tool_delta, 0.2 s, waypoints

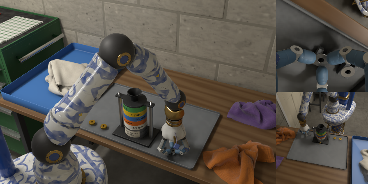R 108 900 861, 0 100 0, -88 0 48, 18, tips 0 -19 132, 14 8 132, -14 8 132. Base. Camera 912, -2 58 81, 100 3 0

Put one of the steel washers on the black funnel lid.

R501501493500500501486t500504498i496498498m504498498 B501500500
